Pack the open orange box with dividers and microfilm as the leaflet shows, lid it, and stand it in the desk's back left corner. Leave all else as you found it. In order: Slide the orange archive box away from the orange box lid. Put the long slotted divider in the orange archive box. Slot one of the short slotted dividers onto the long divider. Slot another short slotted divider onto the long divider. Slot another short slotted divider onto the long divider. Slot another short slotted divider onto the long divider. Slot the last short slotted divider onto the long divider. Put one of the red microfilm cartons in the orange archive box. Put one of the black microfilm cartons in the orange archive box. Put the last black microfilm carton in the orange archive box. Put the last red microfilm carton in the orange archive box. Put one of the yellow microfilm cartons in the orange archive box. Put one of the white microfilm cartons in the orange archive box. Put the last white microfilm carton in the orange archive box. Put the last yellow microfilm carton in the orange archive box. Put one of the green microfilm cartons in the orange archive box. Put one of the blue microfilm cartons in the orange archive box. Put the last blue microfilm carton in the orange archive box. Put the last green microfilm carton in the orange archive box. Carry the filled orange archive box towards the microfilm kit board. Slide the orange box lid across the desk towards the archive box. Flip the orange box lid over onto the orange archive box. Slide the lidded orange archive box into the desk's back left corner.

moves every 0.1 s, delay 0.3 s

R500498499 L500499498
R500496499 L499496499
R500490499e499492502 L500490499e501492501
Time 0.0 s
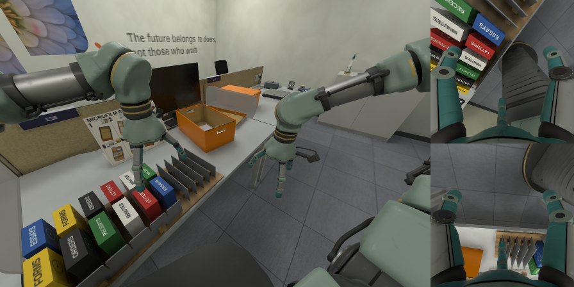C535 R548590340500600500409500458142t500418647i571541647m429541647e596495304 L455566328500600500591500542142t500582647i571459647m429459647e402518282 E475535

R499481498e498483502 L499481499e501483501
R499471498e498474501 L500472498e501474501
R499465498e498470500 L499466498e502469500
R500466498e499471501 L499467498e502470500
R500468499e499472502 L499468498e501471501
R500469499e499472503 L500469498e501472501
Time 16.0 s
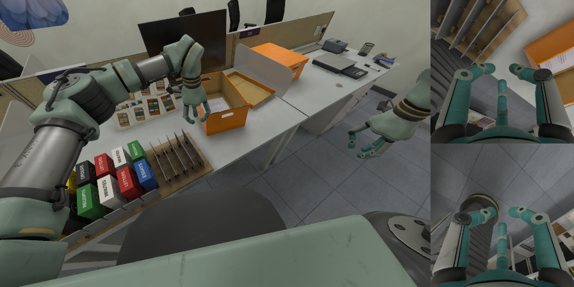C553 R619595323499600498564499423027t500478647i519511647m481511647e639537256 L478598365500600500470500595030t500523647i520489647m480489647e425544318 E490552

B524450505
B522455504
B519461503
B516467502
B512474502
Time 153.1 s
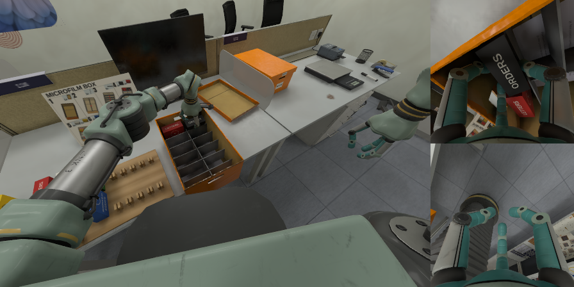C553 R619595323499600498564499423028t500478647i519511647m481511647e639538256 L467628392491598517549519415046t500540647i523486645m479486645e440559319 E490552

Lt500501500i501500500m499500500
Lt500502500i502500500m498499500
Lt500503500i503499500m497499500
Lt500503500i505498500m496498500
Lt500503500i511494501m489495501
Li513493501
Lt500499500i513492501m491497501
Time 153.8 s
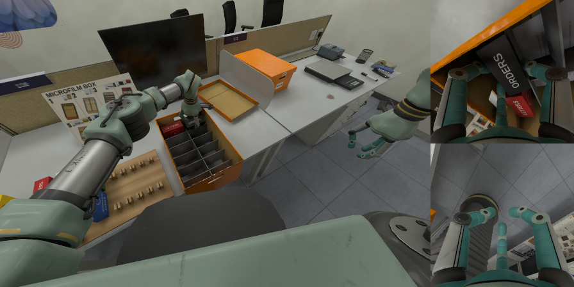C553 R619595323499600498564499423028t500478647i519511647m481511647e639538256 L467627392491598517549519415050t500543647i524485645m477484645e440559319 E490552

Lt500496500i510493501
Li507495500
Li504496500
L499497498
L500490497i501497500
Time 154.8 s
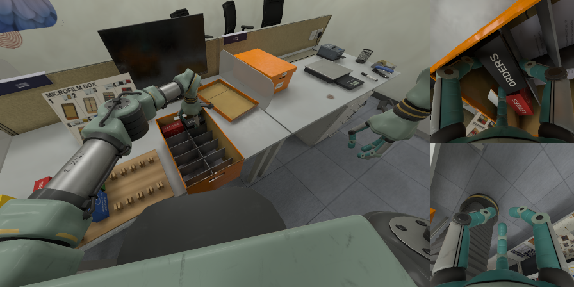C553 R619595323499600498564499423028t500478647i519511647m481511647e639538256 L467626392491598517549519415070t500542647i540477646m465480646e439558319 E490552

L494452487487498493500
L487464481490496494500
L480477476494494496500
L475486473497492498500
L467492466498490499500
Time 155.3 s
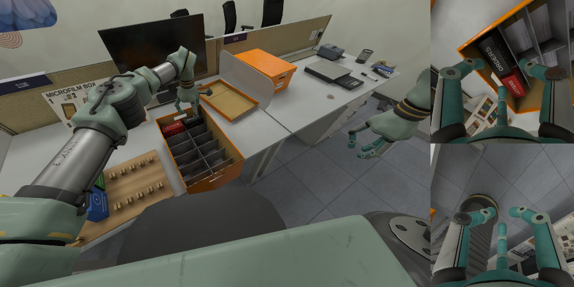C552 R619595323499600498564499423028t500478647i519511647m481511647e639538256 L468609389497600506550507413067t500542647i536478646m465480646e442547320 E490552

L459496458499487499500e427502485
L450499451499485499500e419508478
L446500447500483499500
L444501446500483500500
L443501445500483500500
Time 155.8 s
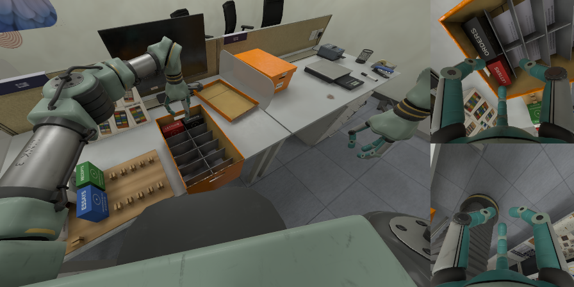C553 R619595323499600498564499424028t500478647i519511647m481511647e640538256 L458603379500600501559500419067t500542647i535479646m465480646e422543318 E490552

L444501445499483500500
L444501446499483500500
L444501446499483500500
L444501446499483500500
L443501446499483500500
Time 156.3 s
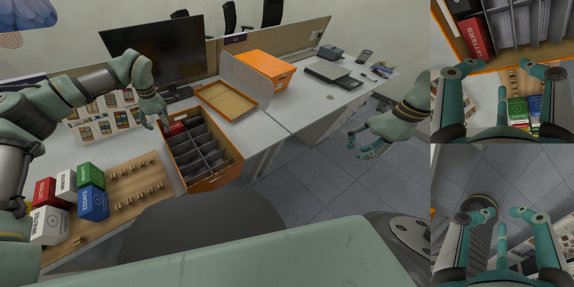C552 R619596323499600498564499423028t500478647i519511647m481511647e640538256 L438605360500600501575501434067t500542647i535479646m465480646e392547305 E490552

L444501446499483500500
L444502446499483500500e457506441
L444502445499483499500e461506438
L444502445500483499500e465506435
L444501446500483500500
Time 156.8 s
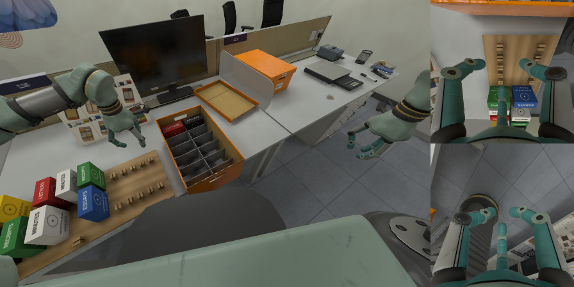C552 R619596323499600498564499423028t500478647i519511647m481511647e640538256 L416605340500600501588500453067t500542647i535479646m465480646e371549285 E490552

L444501446500483500500
L444502446499483500500
L444502446499483500500
L444501446499483500500
L444501446500483500500
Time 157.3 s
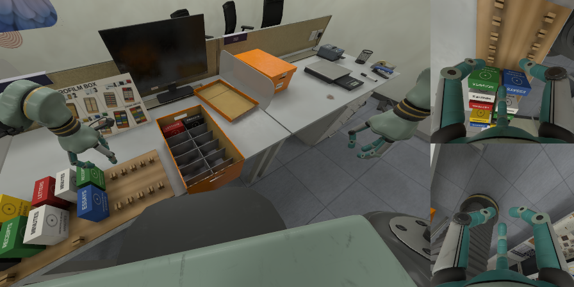C552 R619595324499600498564499423028t500478647i519511647m481511647e640538257 L395606320501600501596500474067t500542647i535479646m465480646e357549260 E490552

L444501446500483500500
L444501446500483500500
L444501446500483500500
L444501446499483500500
L444501446499483501500
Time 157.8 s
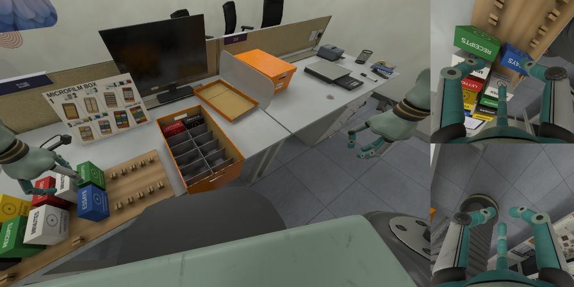C552 R619595324499600498564499423028t500478647i519511647m481511647e640538257 L374607300501600501600499496067t500542647i535479646m465480646e351548232 E490552

L445501446499483501500
L445501446500483501500
L444502446500483500500e512496457
L445502446500483500500e512499463
L447504449500483500500
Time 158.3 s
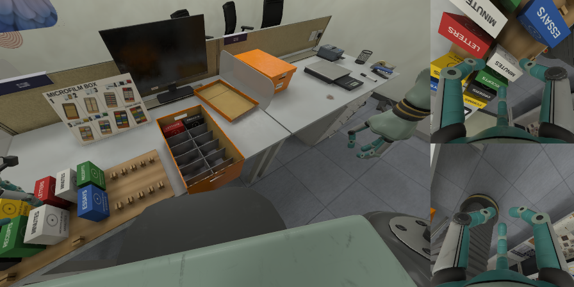C552 R619595324499600498564499423028t500478647i519511647m481511647e640538257 L352607280501600500598499518067t500542647i535479646m465480646e353546209 E490552

L451508451500483500500
L460514461500485501500
L473519472500487501500
L485518484
L493512492500495500500
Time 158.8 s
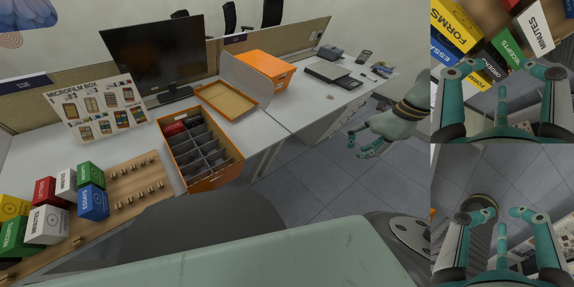C552 R619595324499600498564499423028t500478647i519511647m481511647e640538258 L332609260501600501592499540067t500542647i535479646m465480646e358545195 E490552

hold
hold
hold
hold
hold
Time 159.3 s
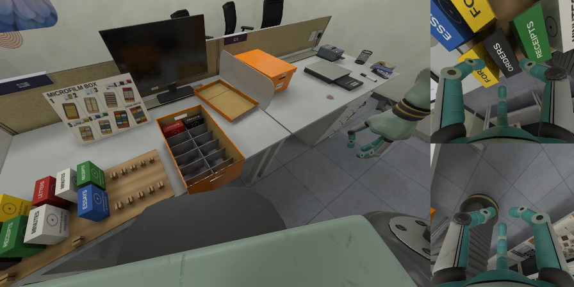C552 R619595324499600498564499423028t500478647i519511647m481511647e640538258 L324615253501600501586499550067t500542647i535479646m465480646e359545193 E490552

hold
L502499501
hold
L502499501
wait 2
L500500500i501500500m499499500
L500508501499499501500t500502499i502499500m497498500
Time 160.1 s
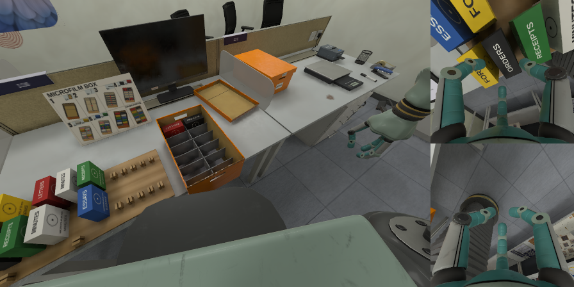C552 R619595324499600498564499423028t500478647i519511647m481511647e640538258 L325615254501600501586499551067t500542647i535479646m465480646e359545193 E490552

L500516502
L500523502t500501500m498499500
L500526501i501500500e497507506
L500526500e497507506
L500524500e497507505
Re500498500 L500516499
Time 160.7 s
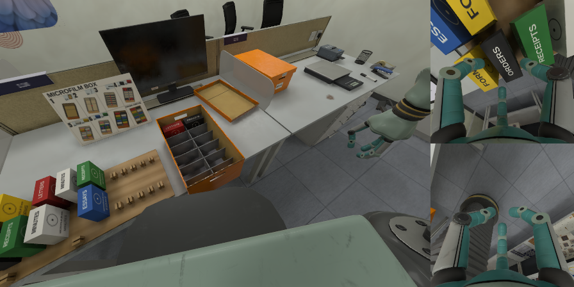C552 R619595324499600498564499423028t500478647i519511647m481511647e640538258 L325619254500600500586500551071t500544646i537478646m462478646e358546195 E490552

L500509499
hold
Lt500501500
hold
Li500499500
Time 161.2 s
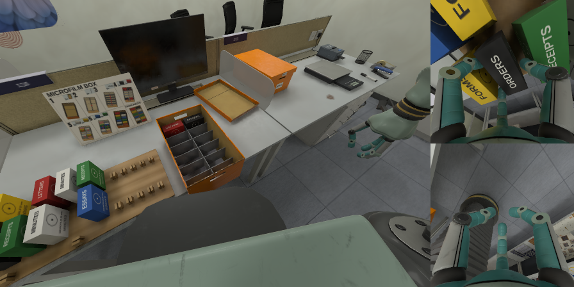C552 R619595324499600498564499423028t500478647i519511647m481511647e640538258 L324627255500600500586500551070t500543647i537479646m462478646e357547196 E490552

Lt500496500i496501500m503502500
Lt500495500i496502500m504502500
Lt500495500i496502500m504502500
Lt500495500i496502500m504502500
Lt500495500i496502500m504503500
Lt500500499i496503500m504503500
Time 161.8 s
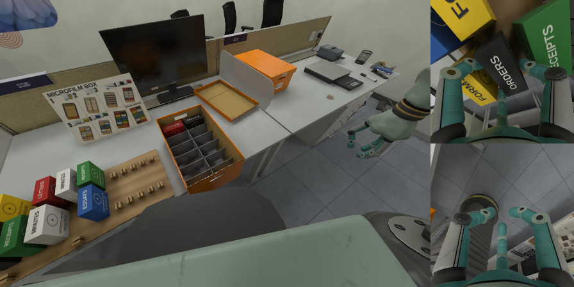C552 R619595324499600498564499423028t500478647i519511647m481511647e640538258 L324628255500600500586500551066t500540647i535480646m464479646e357547197 E490552

Li501500500m504503500
Lm504503500
Lm504503500
Lt500500501m504503500
Li499501499m501501499
Lt500494499i492505498m507505497
Lt500488497i486508496m512508495
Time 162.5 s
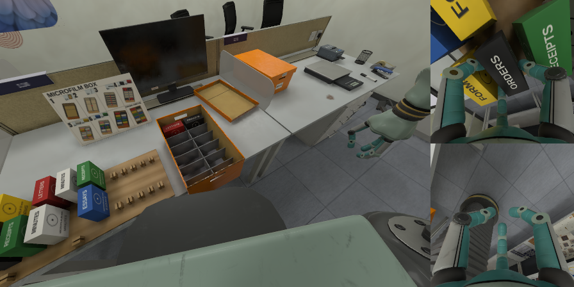C552 R619595324499600498564499423028t500478647i519511647m481511647e640538258 L324628255500600500586500551059t500540646i533481647m470482647e357547197 E490552

Lt500485496i484510495m515510494
Li488509496m512509496
Lt500483495i492509497m510511496
Li495509498m507511497
Lt500484496m506512497
Li496510498m505512497
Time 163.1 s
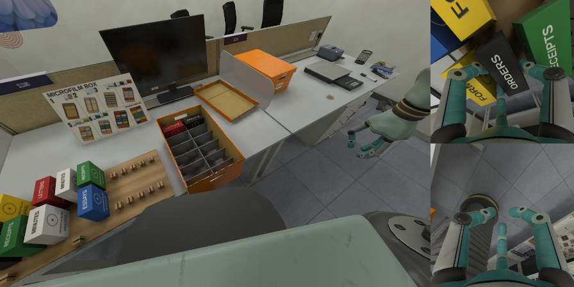C552 R619595324499600498564499423028t500478647i519511647m481511647e640538258 L325628255500600500586500551046t500539646i523484644m478484644e357547197 E490552

L501497500
L501489500i496511497m505513496
L501478500
L500464499i497510497m504513496e503497492
L500452499
L500440499500499500500i498510498m503513497
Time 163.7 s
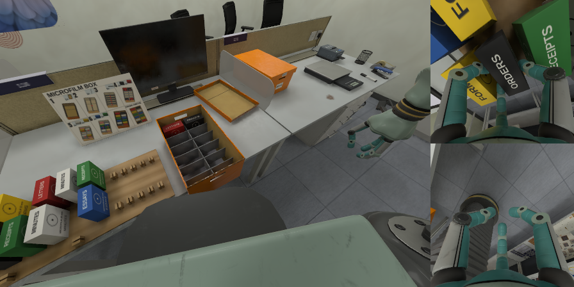C552 R619595324499600498564499423028t500478647i519511647m481511647e640538258 L325627255500600500586500551046t500539647i523485645m478485645e357547197 E490552

L502431500
L508427505500498500500e500488501
L516430511500496500500t500483495i499511498m502513497
L531446523500491500500
L545464534500486500500
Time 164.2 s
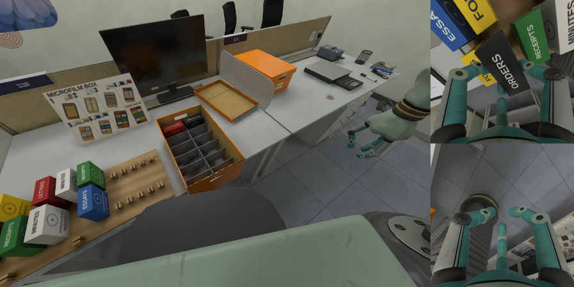C552 R619595324499600498564499423028t500478647i519511647m481511647e640538258 L324610255500600500586500552046t500539647i523485645m478486645e359544194 E490552

L556480542500483500500
L561489546500481500500
L563492547500481500500
L564494547500480499500
L564493547501480499500
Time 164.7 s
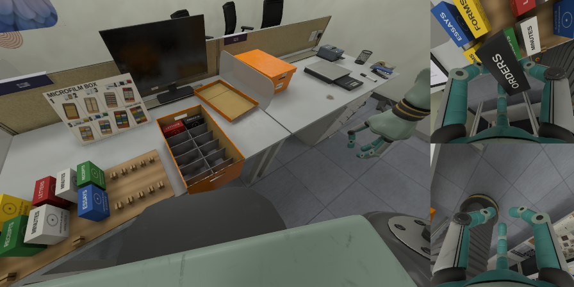C552 R619595324499600498564499423028t500478647i519511647m481511647e640538258 L336591264499600500579501562046t500540647i523486645m478486645e357542198 E490552

L564494547501480499500
L564493547501481500500
L564494546500481500500
Re500501500 L566494544500480500500e498505571
L567494542500480500500
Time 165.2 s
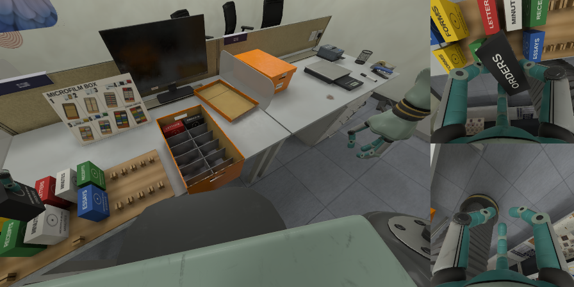C552 R619595324499600498564499423028t500478647i519511647m481511647e640538257 L360589282500600500560500580046t500540647i523486645m478486645e353544214 E490552

L569494539501480500500
L571494536501480500500
L572495532501479499500
L574495529500479499500
L575496525500479499500
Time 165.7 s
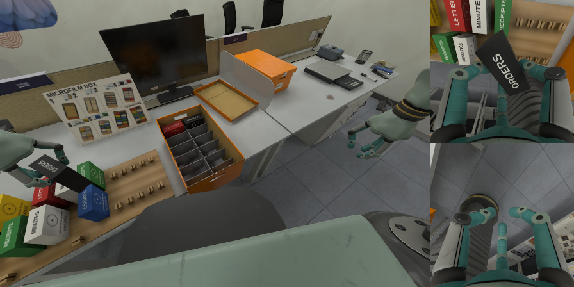C552 R619595324499600498564499423028t500478647i519511647m481511647e640538257 L385587299499600499538501592046t500540647i523486645m478486645e352547241 E490552

L576496521500479500500
L577496517501479500500t500482495i500510498m503511498e540503573
L578496514501479500500e545498570
L579496510501479500500e550497567
L579497506500479499500e555495563
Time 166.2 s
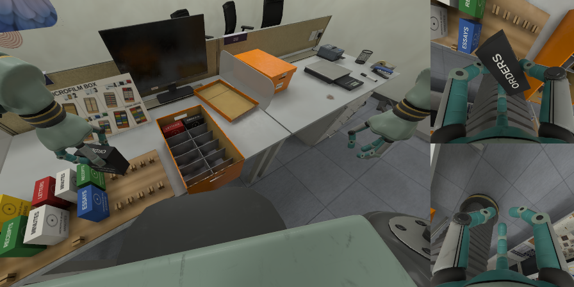C552 R619595324499600498564499423028t500478647i519511647m481511647e640538257 L413586311500600499512501599046t500540647i523486645m478486645e361549270 E490552

L579498503500479499500e559498559
L579498500500479499500e564497555
L579498496501480500500e567499551
L578498493501480500500e571499546
L575498491501481500500e571498540
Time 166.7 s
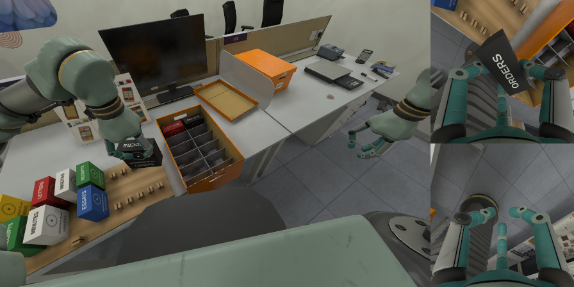C552 R619595324499600498564499423028t500478647i519511647m481511647e640538257 L443585315499600500485500599046t500540647i524486645m478486646e380548296 E490552

L570499491500482499500e568498532
L559499491500485499500
L546499493500488499500
L529498495
hold
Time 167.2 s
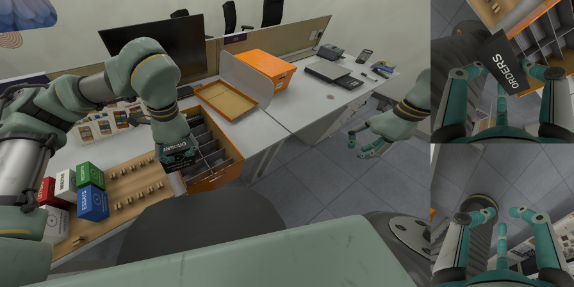C552 R619595323499600498564499423028t500478647i519511647m481511647e640538256 L472585313499600500460500592046t500540647i524486645m478486646e406547313 E490552

hold
hold
hold
hold
hold
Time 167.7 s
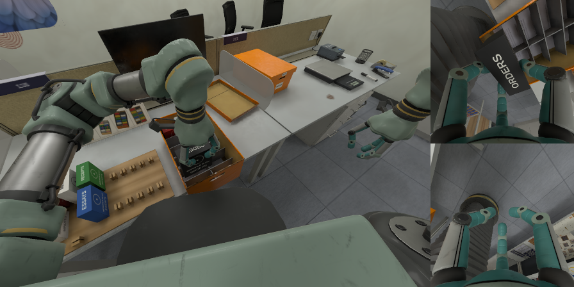C552 R619595323499600498564499423028t500478647i519511647m481511647e639538256 L484585312500600500450500587046t500540647i524486645m478486646e418547317 E490552

hold
L499499498
L498499498
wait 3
L497509497500500499500
L496520496499499497500
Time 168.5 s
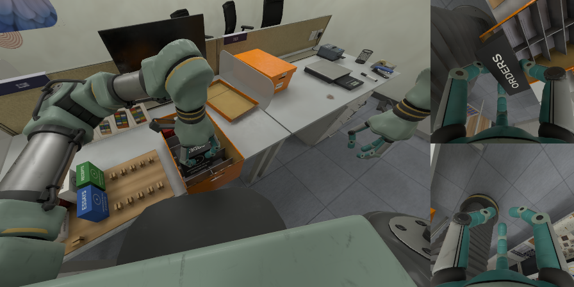C552 R619595323499600498564499423028t500478647i519511647m481511647e639538256 L484585312500600500450500587046t500540647i524486645m478486646e418548317 E490552

L496538497496499495500
L496549499493499494500
L497556501491500494500
L497556501491500495500
L498552500493500496500e491548486
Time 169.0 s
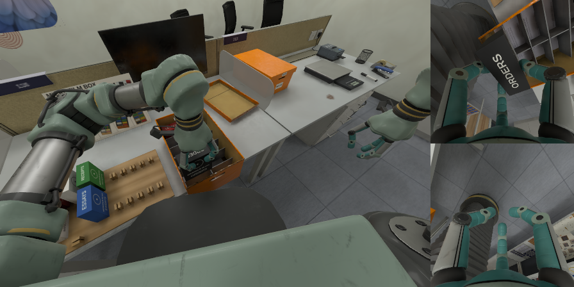C552 R619595323499600498564499423028t500478647i519511647m481511647e639538257 L484592311503600498450503587046t500540647i524486645m478486646e416553316 E490552

L499548499495500497500
L499544498497500498500
L499540498498500498500
L499534499498500498500
L499529499
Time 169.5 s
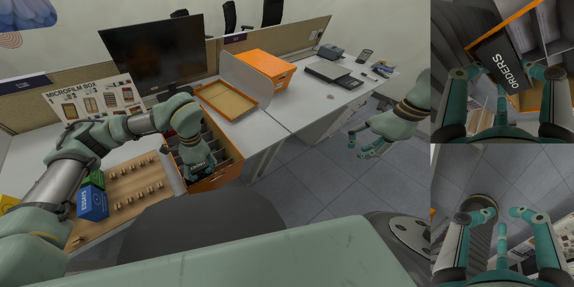C552 R619595323499600498564499423028t500478647i519511647m481511647e640538256 L483612312509599487450515586046t500540647i524486645m478486646e411572311 E490552

L500523499
L500517499
L500511498
hold
hold
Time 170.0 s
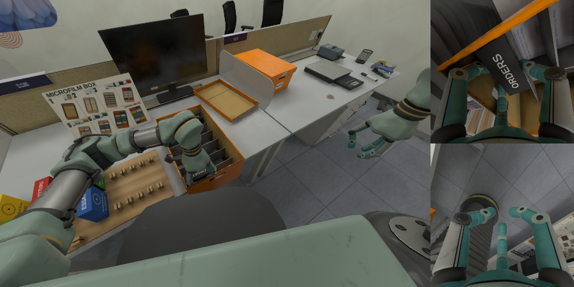C552 R619595323499600498564499423028t500478647i519511647m481511647e640538256 L484625311511598485451518585046t500540647i524487645m478486646e410581307 E490552

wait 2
Lt500486497i499505499m502509498
Lt500495499i500502499m501503499
Lt500501500i501500500m499500500
Lt500502500i502499500m498499500
Lt500503500i503498500m496499500
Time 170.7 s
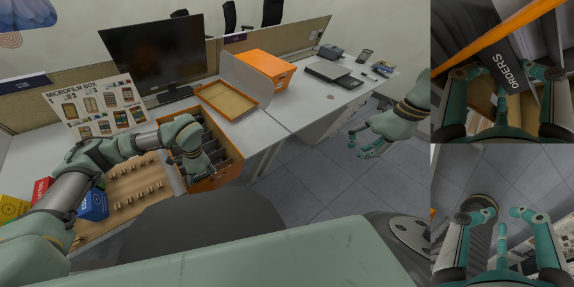C552 R619595323499600498564499423028t500478647i519511647m481511647e640538256 L484627311511598485451519585047t500541647i524486645m478486646e410583306 E490552

Lt500503500i505498500m495498500
Lt500503500i511494501m487494501
Li512492502m489495501
Lt500498499i512491501
Lt500496500i510492501
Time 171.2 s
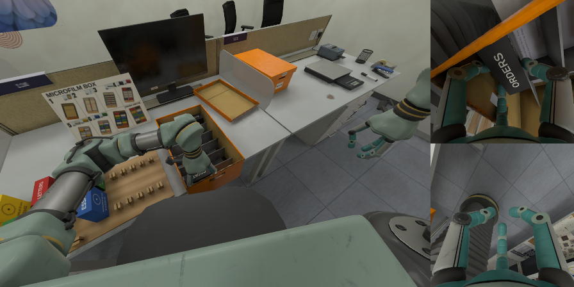C552 R619595323499600498564499423028t500478647i519511647m481511647e640538256 L484627311511598485451519585055t500545647i527486645m474484646e410583306 E490552

Lt500495500i507493500
Li505494500
L499498499i503495500
L498490500i501495500
L497479502
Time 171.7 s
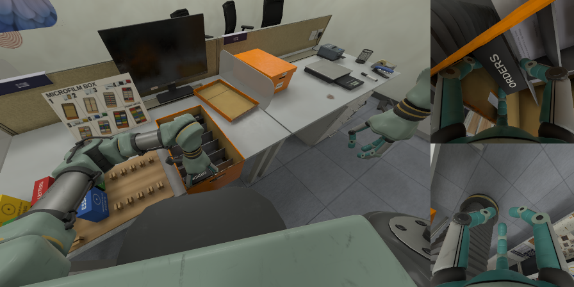C552 R619595323499600498564499423028t500478647i519511647m481511647e640538256 L484627311511598485451518585069t500542647i539479646m465480647e410583306 E490552

L497468503502499502500i499496501
L496459503505499504500i498498501
L495449503509500507500i497502500
L490443503513501509500i496504500
L474449504512506508500i497504500
